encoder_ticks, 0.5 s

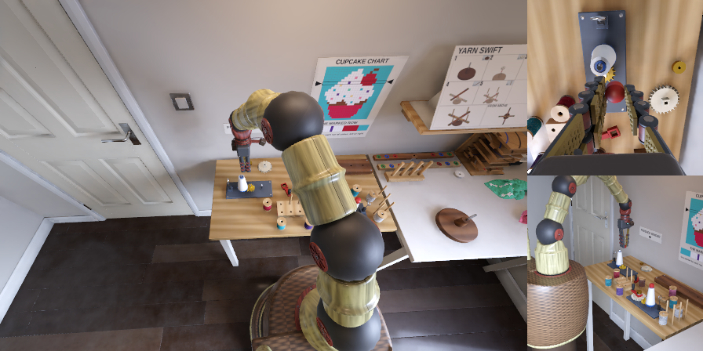R joints -17 29 25 78 0 46 -69, 658 194 188, 1 0 -100, 100 -7 1, 24. Torso joints 297. Base. Camera 51 186 977, 57 -7 -82, -12 -99 0
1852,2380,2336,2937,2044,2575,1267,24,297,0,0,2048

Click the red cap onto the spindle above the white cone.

1823,2377,2348,2951,2049,2556,1293,14,297,0,0,2048
